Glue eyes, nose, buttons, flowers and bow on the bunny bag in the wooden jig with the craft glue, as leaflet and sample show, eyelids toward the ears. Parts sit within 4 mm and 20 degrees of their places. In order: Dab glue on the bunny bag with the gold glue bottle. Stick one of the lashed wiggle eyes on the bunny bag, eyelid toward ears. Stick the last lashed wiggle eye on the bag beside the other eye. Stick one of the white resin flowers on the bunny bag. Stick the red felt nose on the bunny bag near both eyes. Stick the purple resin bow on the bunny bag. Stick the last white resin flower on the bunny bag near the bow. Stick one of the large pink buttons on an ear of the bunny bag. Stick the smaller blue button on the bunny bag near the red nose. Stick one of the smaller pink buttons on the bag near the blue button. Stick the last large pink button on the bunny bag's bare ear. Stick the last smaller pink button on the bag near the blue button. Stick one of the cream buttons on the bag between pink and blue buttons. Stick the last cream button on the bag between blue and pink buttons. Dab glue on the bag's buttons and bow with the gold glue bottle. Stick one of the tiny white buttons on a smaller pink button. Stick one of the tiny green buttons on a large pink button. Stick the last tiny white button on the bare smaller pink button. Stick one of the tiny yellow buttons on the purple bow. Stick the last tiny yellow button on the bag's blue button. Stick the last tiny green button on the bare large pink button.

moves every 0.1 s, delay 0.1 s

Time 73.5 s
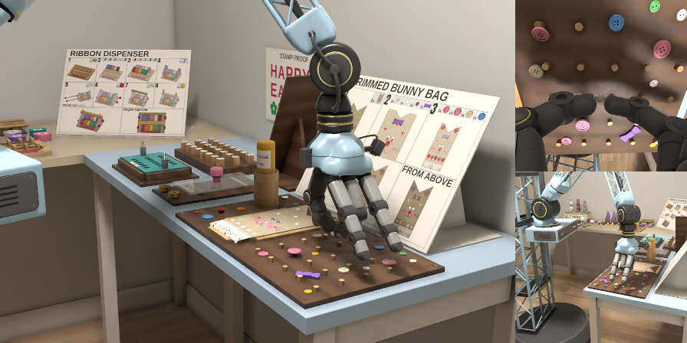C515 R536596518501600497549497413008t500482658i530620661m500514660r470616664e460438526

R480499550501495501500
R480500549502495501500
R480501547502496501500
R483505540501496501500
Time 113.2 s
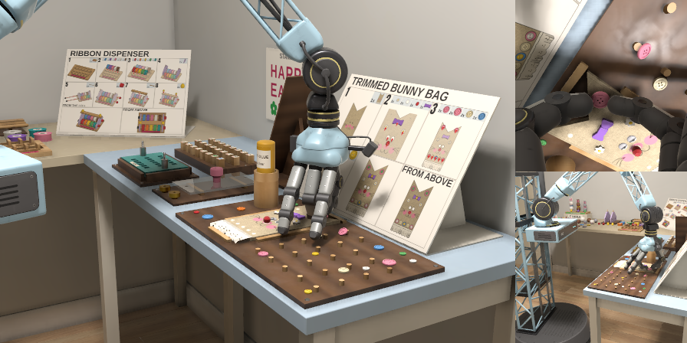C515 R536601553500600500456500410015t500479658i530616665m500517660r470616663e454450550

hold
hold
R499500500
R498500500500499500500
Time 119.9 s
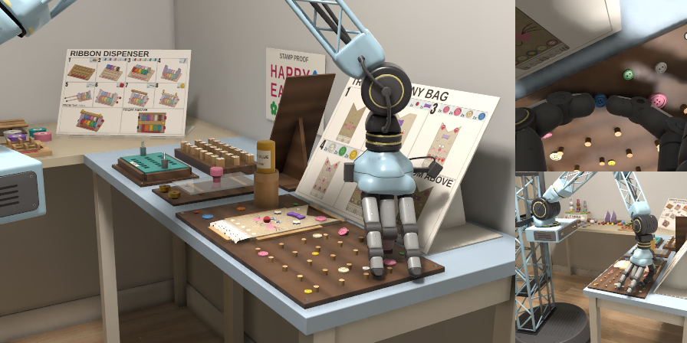C515 R558605520500600500503500400011t500481657i530618663m500515659r470620660e476455528

Rr500497502
R500500500t500501500i500503498
R500496501
R499491501r500499501
R495481502500501500500m500499500
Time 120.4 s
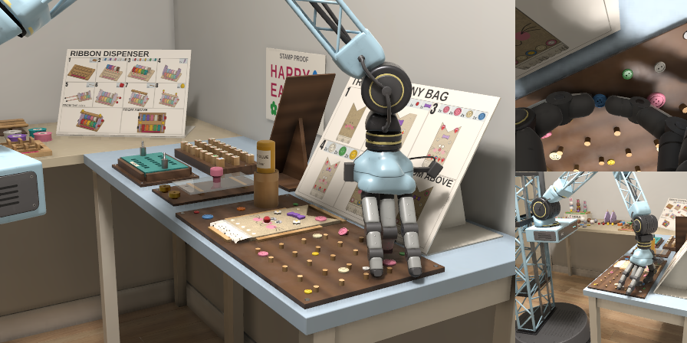C515 R558604520500600500503500400011t500481657i530619662m500515659r470617663e475454528

R489474504500503500500
R474479510500506500500
R460489516500509500500
R452497519500511500500
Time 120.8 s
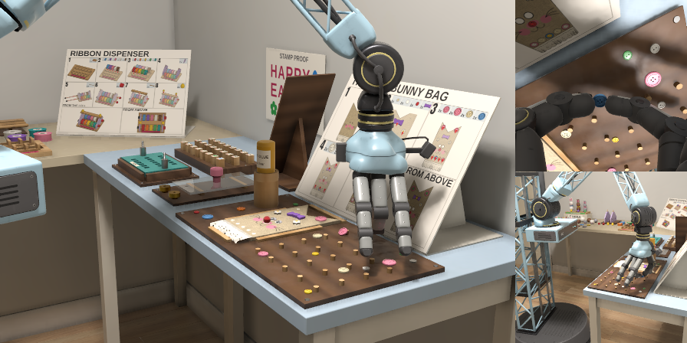C515 R550596523500600500497500400011t500481657i530620661m500515660r470617663e465445530

R451499519500512500500
R451500518500512500500
R451500519500511501500
R450500520500511501500
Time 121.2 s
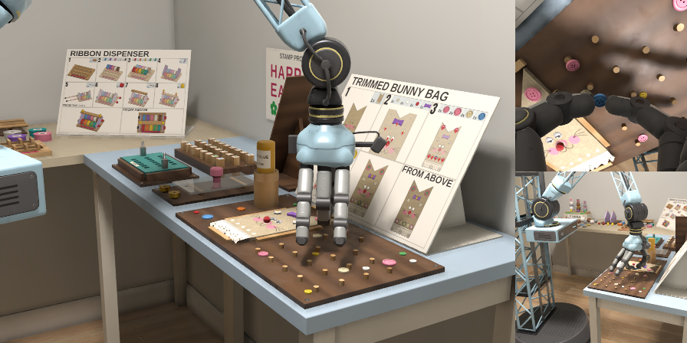C515 R530595531501600500480500402011t500481657i530620661m500515660r470617663e452438535

R451500519500511500500
R451500519500511500500
R453501518500510501500
R461505516500509501500
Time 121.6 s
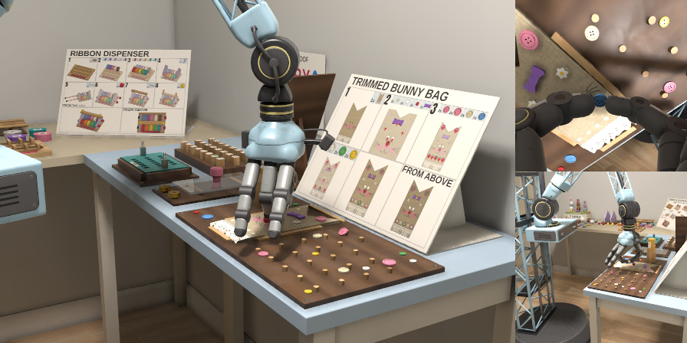C515 R509595539501600500464501407011t500481657i530620661m500515660r470617663e439432540

R470509512500507501500
R484513506
R494514502
R500509499500500500500
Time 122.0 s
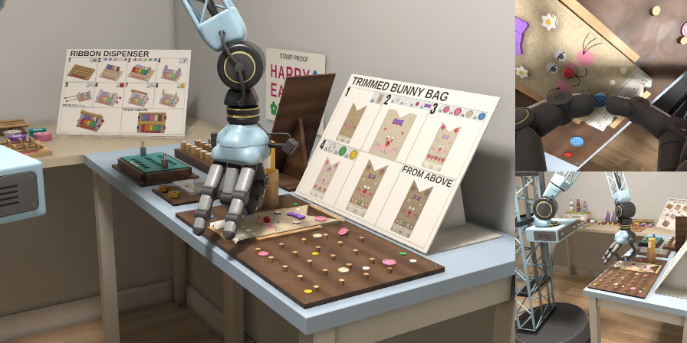C515 R498599543500600500457500410011t500481657i530620661m500515660r470617663e436433543

hold
R500499500
hold
R500501500
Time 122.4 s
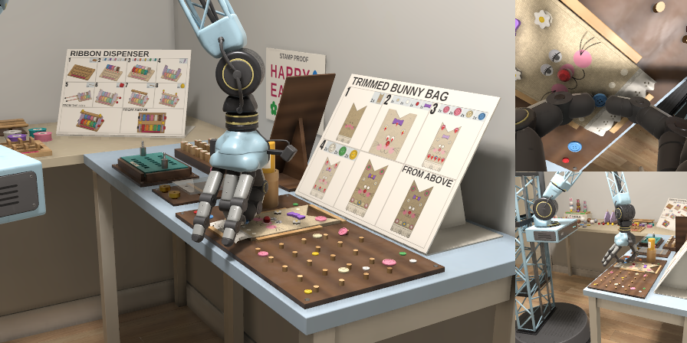C515 R499601543500600500457500410011t500481657i530620661m500515660r470617663e437434543

R499502499
R499504499m500499500
R500505499
R500504500t500501499
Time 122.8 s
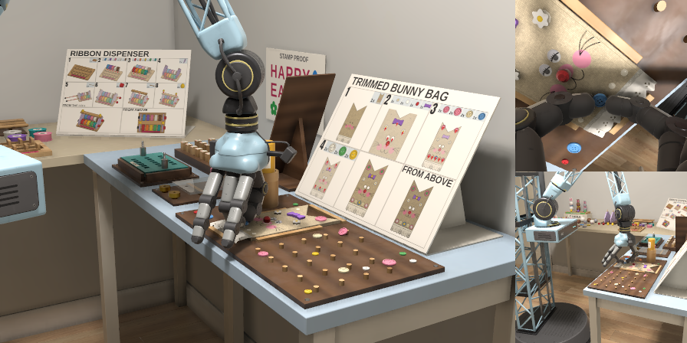C515 R498602543500600500457500410011t500481657i530620661m500515660r470617663e438434543

R500502500
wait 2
R500500500t500501500
Rt500500501m500500501
R500499500t500499500m500501500
hold
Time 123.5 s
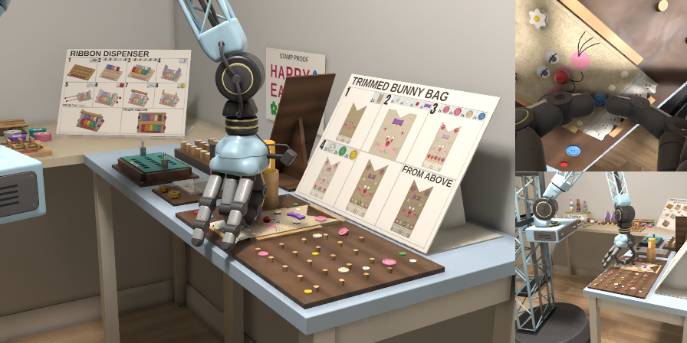C515 R498603543500600500457500410011t500481658i530620661m500515660r470617663e438434543

R500496500t500498500m500503500r500501499
R499493499499500501500t500497500i500502498m500504500r500504497
R496493492496500502500t500498500i500503497m500504500r500506495
R493496485494500503500i500504496r500506495
